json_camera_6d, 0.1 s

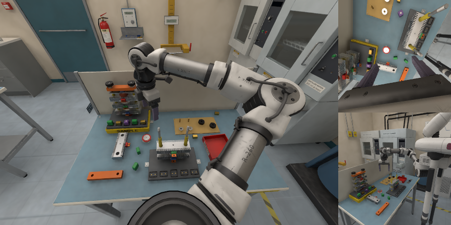R -81 -9 530, 0 72 69, 54 58 -61, 91. Base. Camera 646, 0 -72 -69
{"arm": {"position": [-0.081, -0.009, 0.530], "rotation": [0.842, -0.373, 0.390, 0.539, 0.583, -0.608], "gripper": 0.091}, "base": [0.000, 0.000, 0.000]}

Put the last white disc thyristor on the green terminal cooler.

{"arm": {"position": [-0.116, -0.004, 0.574], "rotation": [0.732, -0.475, 0.489, 0.681, 0.512, -0.523], "gripper": 0.091}, "base": [0.000, 0.000, 0.000]}
